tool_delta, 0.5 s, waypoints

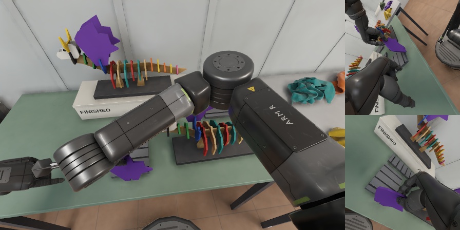R -142 445 213, 14 99 -2, -13 3 99, 0, tips 16 38 124, 23 54 125, 8 53 125, -10 42 56, -22 42 51. L -369 469 150, -3 96 26, -98 2 -19, 60, tips 15 6 125, 15 -95 127, 6 -44 74, -10 -40 66, -22 -39 60. Base. Head -8 47. Camera 1401, 0 75 66, 100 -1 0

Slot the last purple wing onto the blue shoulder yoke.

R474493405495500500501t502522490i498488495m498489494r500499500l500500500 L500500500500500500501t500500500i500495498m500500500r500500500l501500499 B500500500 E500500
